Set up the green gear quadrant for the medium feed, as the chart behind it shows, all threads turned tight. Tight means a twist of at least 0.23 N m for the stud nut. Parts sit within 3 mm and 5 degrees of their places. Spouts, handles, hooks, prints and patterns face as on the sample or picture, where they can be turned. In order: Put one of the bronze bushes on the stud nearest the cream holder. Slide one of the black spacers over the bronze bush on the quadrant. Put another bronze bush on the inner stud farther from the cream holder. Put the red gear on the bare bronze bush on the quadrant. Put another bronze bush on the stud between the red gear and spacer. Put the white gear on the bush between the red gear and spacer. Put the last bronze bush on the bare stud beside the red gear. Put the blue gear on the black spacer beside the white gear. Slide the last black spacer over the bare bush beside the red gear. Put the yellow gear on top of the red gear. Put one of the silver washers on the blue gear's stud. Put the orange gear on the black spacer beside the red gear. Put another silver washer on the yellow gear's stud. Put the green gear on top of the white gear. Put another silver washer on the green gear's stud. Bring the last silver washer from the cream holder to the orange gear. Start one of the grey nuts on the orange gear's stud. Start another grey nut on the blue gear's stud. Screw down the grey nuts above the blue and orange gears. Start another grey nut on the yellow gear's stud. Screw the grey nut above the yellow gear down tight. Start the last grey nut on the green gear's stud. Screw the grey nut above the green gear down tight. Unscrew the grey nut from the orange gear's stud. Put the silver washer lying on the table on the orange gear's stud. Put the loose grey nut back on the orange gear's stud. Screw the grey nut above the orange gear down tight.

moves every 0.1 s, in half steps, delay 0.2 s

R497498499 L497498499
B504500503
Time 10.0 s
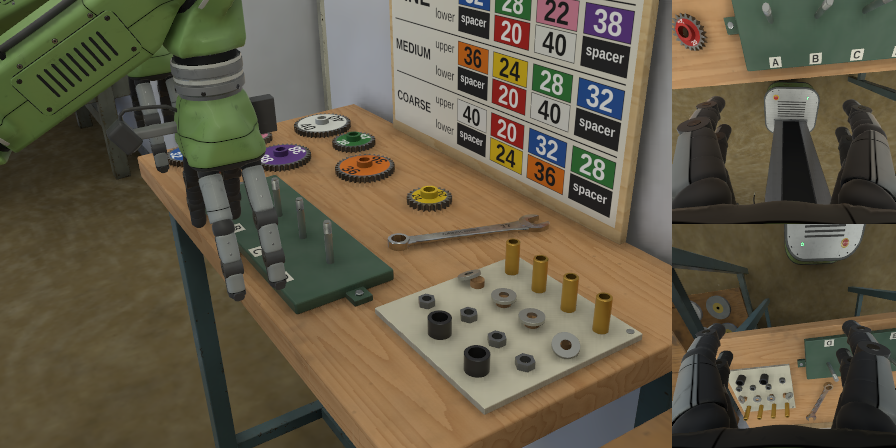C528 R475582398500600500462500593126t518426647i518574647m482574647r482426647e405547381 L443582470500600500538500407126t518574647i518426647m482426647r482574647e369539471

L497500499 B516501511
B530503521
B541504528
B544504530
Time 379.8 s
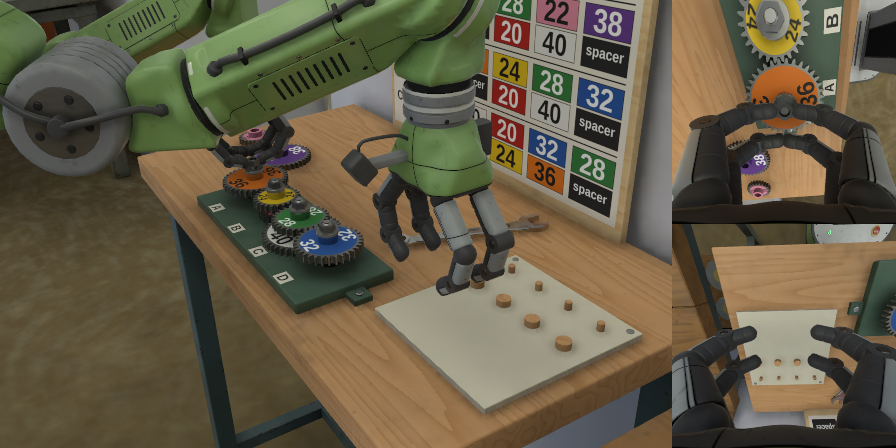C528 R523589394500600500453500588055t519465635i518535635m482535635r482465635e447544394 L468600491500600500401500487013t519515631i518486630m482494630r482506629e394559483

L514500492500618500500
L512500488502620499500
L509500488502620499500
L505500485500618500500
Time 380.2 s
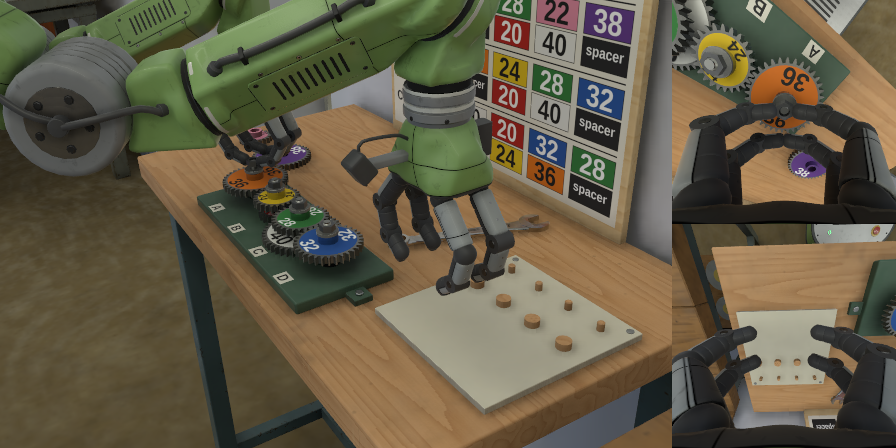C528 R523589394500600500453500588055t519465635i518535635m482535635r482465635e447544394 L471600490500600500424500566013t519514631i518486630m482494630r482506629e397556483

L501500483500618500500
L499498482500618500500
L494498483500620500500
L491500485500620500500
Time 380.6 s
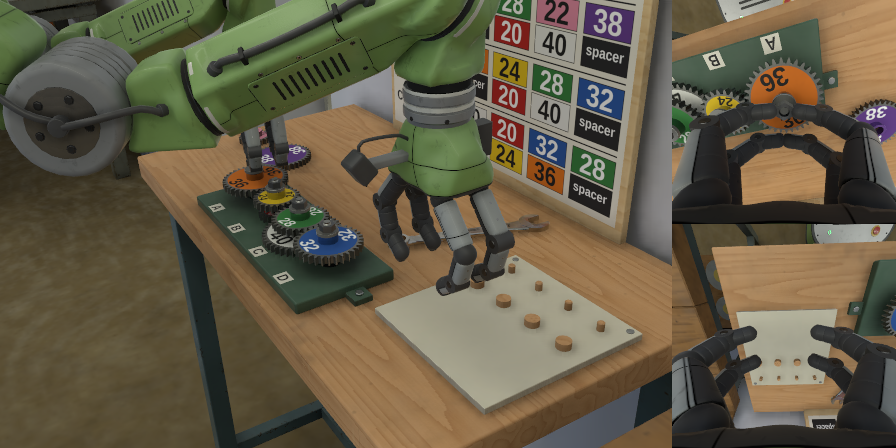C528 R523589394500600500453500588055t519465635i518535635m482535635r482465635e447544394 L473600486500600500499500600013t519514631i518486630m482494630r482506629e398554482

L487500487499620498500
L486498488499618498500
L483498491500618500500
L481500495500618500500
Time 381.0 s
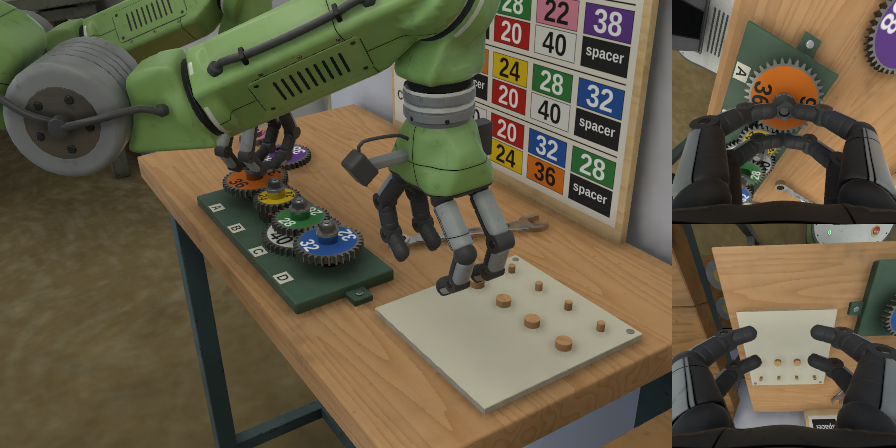C528 R523589394500600500453500588055t519465635i518535635m482535635r482465635e447544394 L471600483500600500574500567013t519514631i518486630m482494630r482506629e395553482

L480500498500618500500
L480498502500618500500
L481498507500618500500
L480498510500620500500
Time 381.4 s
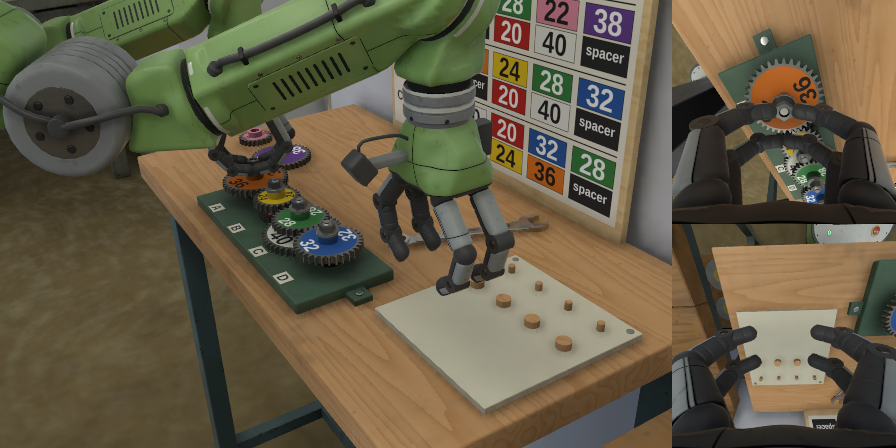C528 R522589394500600500453500588055t519465635i518535635m482535635r482465635e447544394 L468600482500600500600500491013t519514631i518485630m482494630r482506629e391551482

L484498512500620500500
L486500515500618500500
L490498518500618500500
L492498519500618500500t500496497i501505498
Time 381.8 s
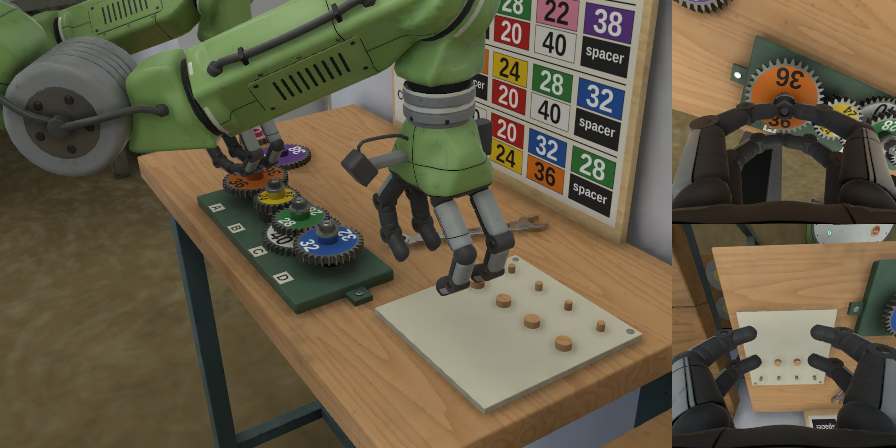C528 R523589394500600500453500588055t519465635i518535635m482535635r482465635e447544394 L465600484500600500559500419013t519514631i518486630m482494630r482506629e388548482

L496500516500606500500
L499498514500584500500
L499498510500552500500
L498498504499524498500
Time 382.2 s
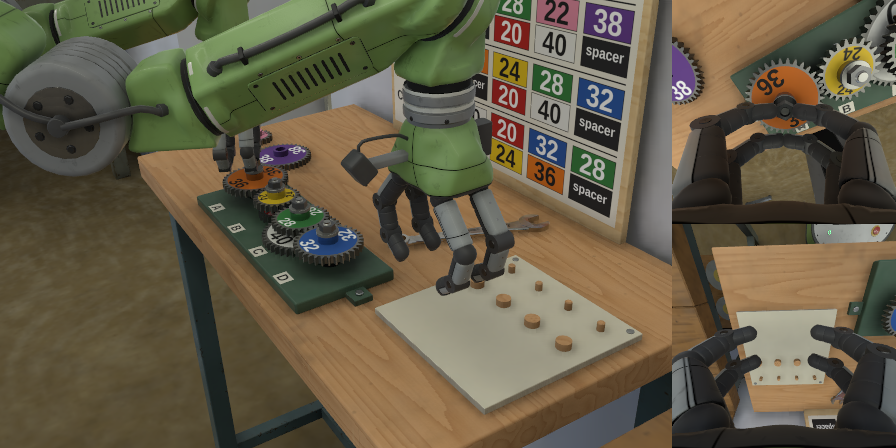C528 R522589394500600500453500588055t519465635i518535635m482535635r482465635e447544394 L464600487500600500486500401013t519515630i518486630m482494630r482506629e387545482

hold
hold
L498498501500496500500t500497498i500503499m500503499r500497499
Lt500499500i500501500m500501500r500499500
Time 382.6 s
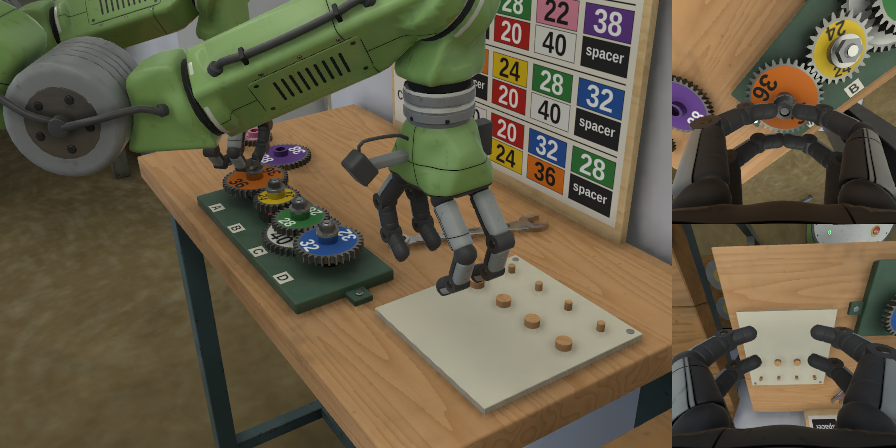C528 R523589394500600500453500588055t519465635i518535635m482535635r482465635e447544394 L464600488500600500469500405013t519515630i518486630m482494630r482506629e387545482

L497498499500494500500t500501500i500499500m500499500r500501500
L497498499500494500500t500501500m500499500
L497500499500492500500t500502499i500498499m500498499r500502499
L497500499500488500500t500502500i500497500m500497500r500503500
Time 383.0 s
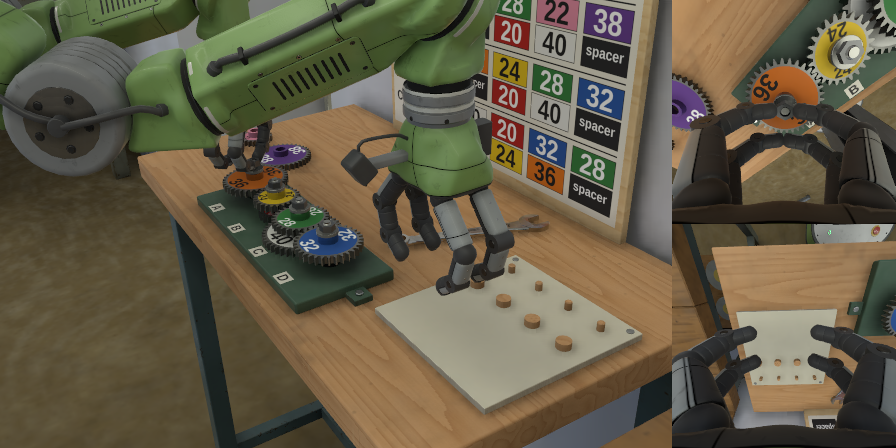C528 R522589394500600500453500588055t519465635i518535635m482535635r482465635e447544394 L464600488500600500473500404015t519516631i518485631m482493630r482507630e387545482

L496500498500474500500t500505499i500494500m500493500r500507500
L496498493500456500500t500504500i500496500m500490501r500509501
L497498488500424500500t500501500i500499500r500508501
L501500483500394500500t500498500
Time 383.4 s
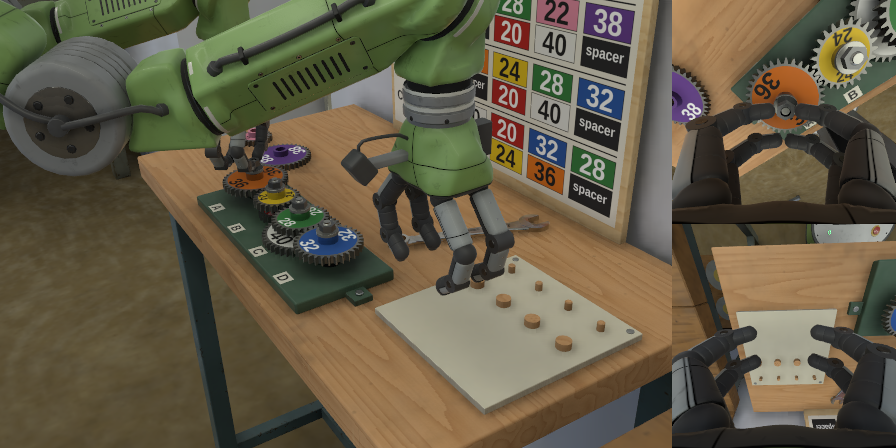C528 R523589394500600500453500588055t519465635i518535635m482535635r482465635e447544394 L464600487500600500486500401023t519520630i518481631m482489630r482511629e387546482

L506500483500380500500
L507498484502376499500
L511498487499374498500r500501500
L513500490499374498500
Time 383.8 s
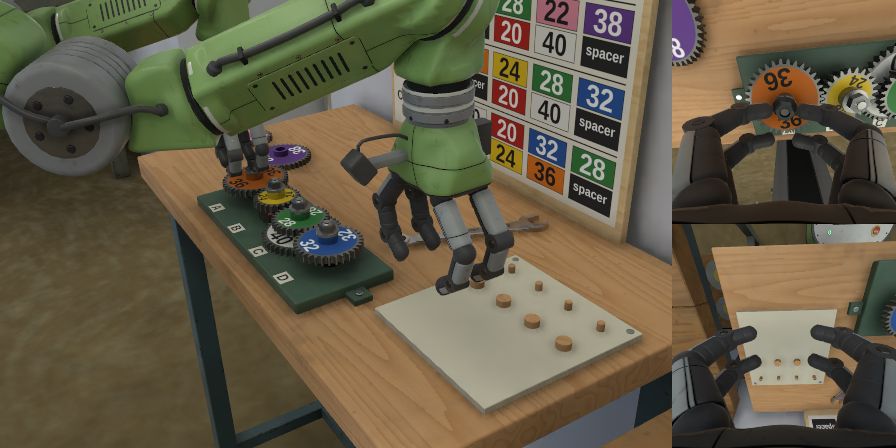C528 R522589394500600500453500588055t519465635i518535635m482535635r482465635e447544394 L465600484500600500556500417022t519519630i518481630m482482631r482518630e389549482

L515500493500376500500
L517498497500376500500
L517498501500376500500
L516498507500374500500
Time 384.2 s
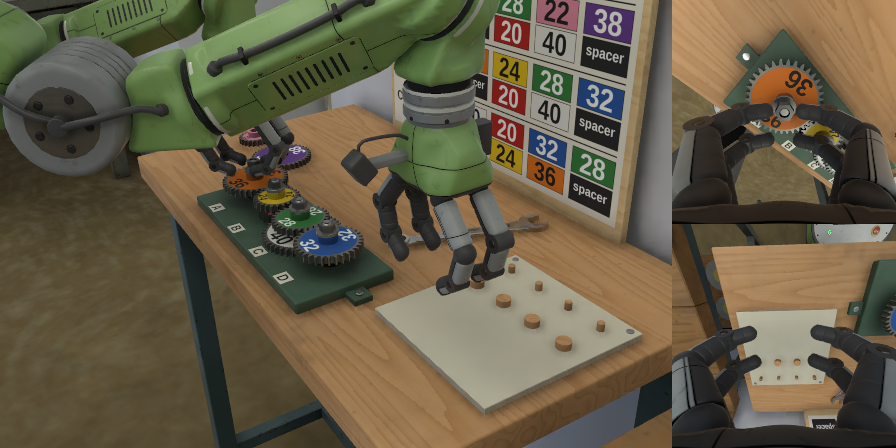C528 R522589394500600500453500588055t519465635i518535635m482535635r482465635e447544394 L468600482500600500600500490022t519519630i518481630m482482631r482518630e392551482

L513500511500376500500
L511500514499376498500
L508498516499376498500
L503498517500376500500
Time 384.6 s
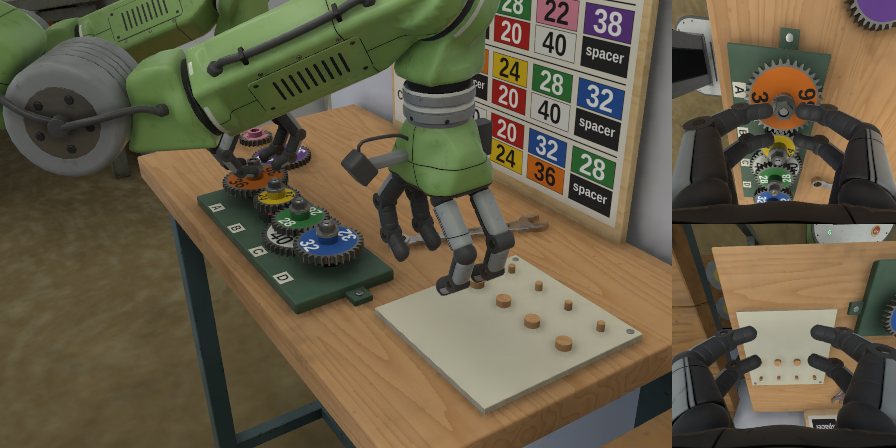C528 R523589394500600500453500588055t519465635i518535635m482535635r482465635e447544394 L472600484500600500571500571021t519519630i518481630m482482631r482518630e396554482

L501498518500376500500
L498500520500376500500
L492500519500374500500
L489500516500374500500
